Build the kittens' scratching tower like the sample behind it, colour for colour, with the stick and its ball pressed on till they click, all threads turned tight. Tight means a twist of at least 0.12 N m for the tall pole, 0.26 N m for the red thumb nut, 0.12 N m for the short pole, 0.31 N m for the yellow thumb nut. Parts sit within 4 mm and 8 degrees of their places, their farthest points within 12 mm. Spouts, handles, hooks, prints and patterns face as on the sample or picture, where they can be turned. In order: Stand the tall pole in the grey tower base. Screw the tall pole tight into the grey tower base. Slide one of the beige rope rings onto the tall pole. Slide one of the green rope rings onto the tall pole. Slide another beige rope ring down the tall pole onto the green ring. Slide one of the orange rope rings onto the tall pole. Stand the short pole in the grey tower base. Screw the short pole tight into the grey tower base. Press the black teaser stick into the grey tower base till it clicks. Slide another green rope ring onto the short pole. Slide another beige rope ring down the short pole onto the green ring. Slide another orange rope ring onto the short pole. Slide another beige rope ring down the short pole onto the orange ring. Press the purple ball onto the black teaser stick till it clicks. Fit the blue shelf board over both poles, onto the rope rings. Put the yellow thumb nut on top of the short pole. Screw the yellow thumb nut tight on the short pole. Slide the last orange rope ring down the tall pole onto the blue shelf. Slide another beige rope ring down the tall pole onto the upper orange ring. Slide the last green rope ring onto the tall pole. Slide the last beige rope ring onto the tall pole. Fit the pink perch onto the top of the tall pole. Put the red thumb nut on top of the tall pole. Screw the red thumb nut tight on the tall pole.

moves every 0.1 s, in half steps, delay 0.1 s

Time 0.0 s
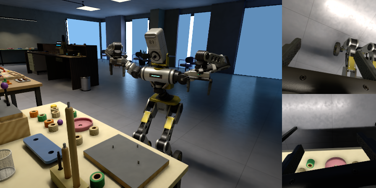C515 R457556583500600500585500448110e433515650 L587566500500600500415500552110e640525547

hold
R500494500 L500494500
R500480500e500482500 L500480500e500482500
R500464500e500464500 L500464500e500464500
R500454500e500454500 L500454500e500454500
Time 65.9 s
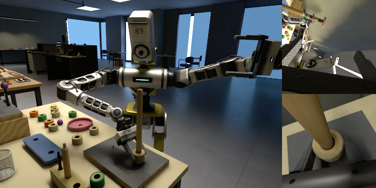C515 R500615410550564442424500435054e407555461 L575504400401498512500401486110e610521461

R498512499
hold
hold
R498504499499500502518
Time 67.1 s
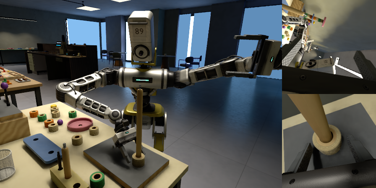C515 R496616414549564441424499435072e405557463 L575504400401498512500401486110e610521461

R459472517500516500500e471486524
R462476497500526500500e485490512
R464480482500532500500e496496502
R463482472500536500500
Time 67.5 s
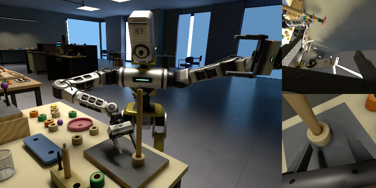C515 R488610416540564435415499447072e398555468 L575504400401498512500401486110e610521461

R464484468500538500500
R464488468500538500500
R463492469500536500500
R462496471500536500500e515502488
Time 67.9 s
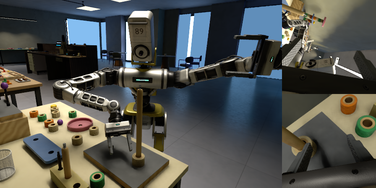C515 R480607409521564426404500472072e400555467 L575504400401498512500401486110e610521461

R462502471500538500500e516504486
R462506471500538500506e519508486
R462510471500536500500e521508485
R463510472500536500500
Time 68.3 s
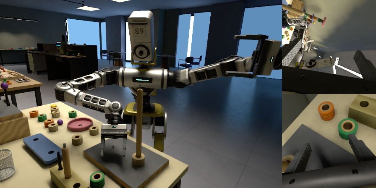C515 R471607403500564423400500500078e403557465 L575504400401498512500401486110e610521461

R464514475500536500500
R467514477500532500500
R471514482499528502500
R480510487499520502500
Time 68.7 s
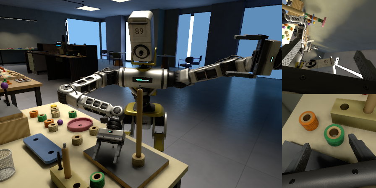C515 R464610397481564426403500525078e407559462 L575504400401498512500401486110e610521461

R486506491500514500500
R493502496
R498500499500502500500
hold
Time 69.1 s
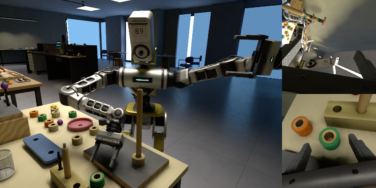C515 R461611396474564428406500533078e410561461 L575504400401498512500401486110e610521461

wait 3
R498510492
R495522485
R493538477
R490546470501502498500
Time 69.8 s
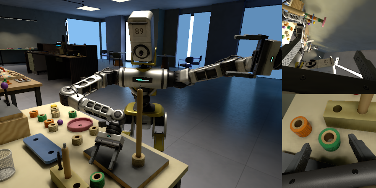C515 R461614394474564428406500533078e410562461 L575504400401498512500401486110e610521461

R490544470
R492536476
R495528482
R496520488
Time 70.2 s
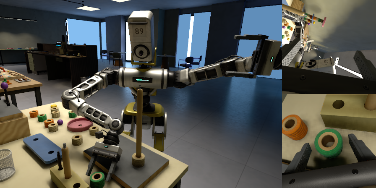C515 R459623388474565428406500534078e413567460 L575504400401498512500401486110e610521461

R497510493
hold
R500500500
R500500500500500500460
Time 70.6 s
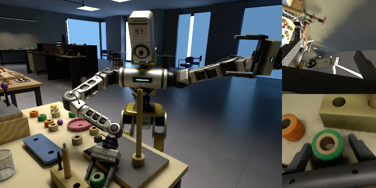C515 R458625386474564428406500534078e413567460 L575504400401498512500401486110e610521461

R500500500500500500460
R500500500500500500460
R500500500500500500490
R500500500500500500490
R500500500500500500490
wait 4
R502488501e497486498
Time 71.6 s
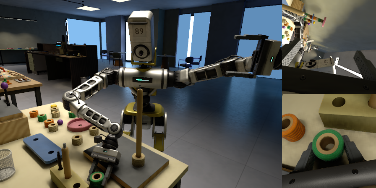C515 R458625386474564428406500534054e413567460 L575504400401498512500401486110e610521461

R502472501500498500500
R505448503500494500500
R509426508500488500500
R515414517500480500500
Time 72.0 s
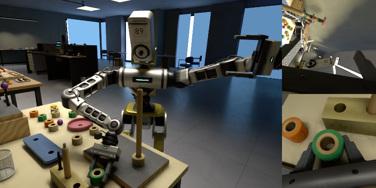C515 R459620387476564428405500532054e412564460 L575504400401498512500401486110e610521461

R523410524500472500500
R527410529500468500500e465446518
R528410530500464500500e464446523
R530410531500462500500e465450525
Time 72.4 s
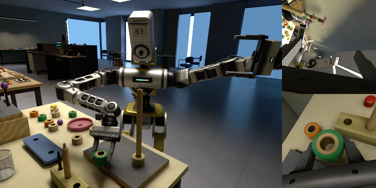C515 R464598392492564424401500510054e402550465 L575504400401498512500401486110e610521461

R531410534500462500500e468452527 Le498500499
R531410534500464500500e474454526
R531410534500464500500e476454527
R530410535500462500500e480456528
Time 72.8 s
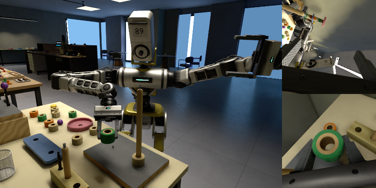C515 R470581399511564424401500486054e397543469 L575504400401498512500401486110e610521461

R528408534500462500500e483460527
R530410535500462500500e488464523
R530410535500462500500e492464521
R530410535501464498500
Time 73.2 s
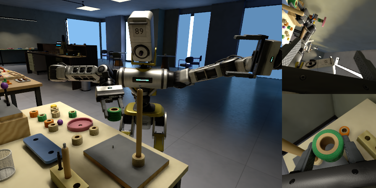C515 R476561407531564430409500459054e394534475 L575504400401498512500401486110e610521461

R529410537501464498500
R529412537500462500500
R527414536500464500500
R523426531500470500500
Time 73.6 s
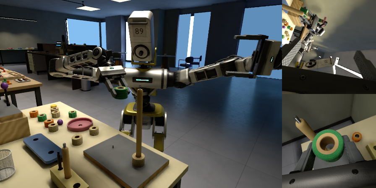C515 R482542414550564442424500435054e393528477 L575504400401498512500401486110e610521461

R519440526500474500500
R513460517500482500500
R508476510500490500500
R504490505
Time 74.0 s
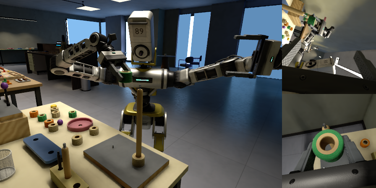C515 R486529420560564452437500422054e395525476 L575504400401498512500401486110e610521461

hold
R500500500
hold
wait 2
R510500492
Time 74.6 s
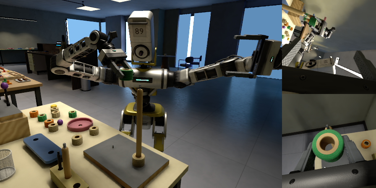C515 R487527421561564453439500421054e396524476 L575504400401498512500401486110e610521461

R522500483
R537502471
R548502462
R551504461e542488467
